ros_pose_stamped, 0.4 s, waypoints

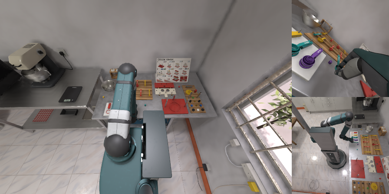R 46 -382 88, -3 -31 -95, -6 -95 31, 0, tips 16 41 124, 17 52 125, 7 43 66. Base. Head -90 53. Camera -62 99 922, 0 -60 -80, -100 0 0
pose: {position: {x: 0.0460, y: -0.3817, z: 0.0875}, orientation: {x: 0.987, y: -0.031, z: -0.011, w: 0.158}}
gripper: {position: 0.0000}
thumb: {thumb_x: 0.0156, thumb_y: 0.0410, thumb_z: 0.1237}
index: {index_x: 0.0168, index_y: 0.0517, index_z: 0.1251}
middle: {middle_x: 0.0067, middle_y: 0.0434, middle_z: 0.0664}
base: {forward: 0.0000, left: 0.0000, turn_left: 0.000}
head: {pan: -1.572, tilt: 0.925}

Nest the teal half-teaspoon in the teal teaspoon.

pose: {position: {x: 0.0462, y: -0.3819, z: 0.0873}, orientation: {x: 0.987, y: -0.030, z: -0.011, w: 0.158}}
thumb: {thumb_x: 0.0173, thumb_y: 0.0520, thumb_z: 0.1196}
index: {index_x: 0.0188, index_y: 0.0399, index_z: 0.1202}
middle: {middle_x: 0.0067, middle_y: 0.0433, middle_z: 0.0668}
base: {forward: 0.1058, left: 0.0001, turn_left: 0.002}
head: {pan: -1.569, tilt: 0.925}
